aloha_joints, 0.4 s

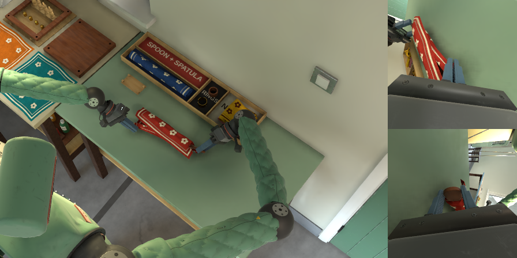R joints 68 28 -96 75 132 -91 -37, 692 -49 39, -79 38 -48, -51 2 86, 39. L joints 38 67 -72 118 94 -28 56, 593 224 33, 22 -74 -64, -39 53 -75, 2. Torso joints 734. Base. Camera 16 -562 1809, 36 30 -88, 64 -77 0
[0.670, 1.176, -1.265, 2.053, 1.646, -0.494, 0.980, 0.02, 1.181, 0.491, -1.674, 1.305, 2.309, -1.593, -0.641, 0.36, 0.734, 0.000, 0.000, 0.000]

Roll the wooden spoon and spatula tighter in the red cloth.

[0.684, 1.185, -1.293, 2.065, 1.574, -0.452, 1.284, 0.00, 1.180, 0.490, -1.675, 1.302, 2.307, -1.595, -0.643, 0.27, 0.736, 0.000, 0.000, 0.000]
